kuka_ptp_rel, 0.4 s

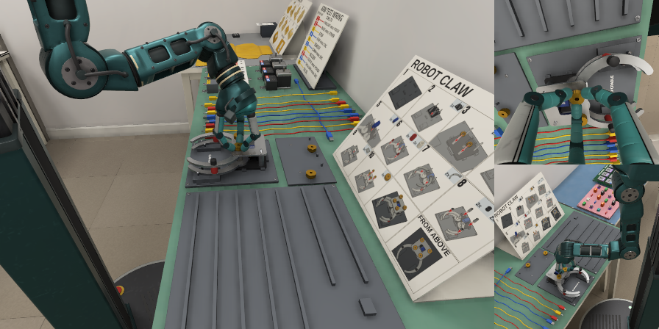R joints -4 -13 110 -38 -85 -107, 327 -49 67, 0 0 -100, -36 93 0, 18, tips 0 -16 151, 15 9 151, -16 9 151. Torso joints 811. Base. Camera 17 -581 446, 43 69 -58, 84 -54 -2

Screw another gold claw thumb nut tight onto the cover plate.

PTP_REL {A1 -0.45, A2 4.80, A3 -4.39, A4 -1.61, A5 -15.46, A6 18.00}
GRIP(2.8)
SET_thumb({thumb_x 0.0, thumb_y -1.5, thumb_z 0.9})
SET_index({index_x 0.4, index_y 1.2, index_z 0.3})
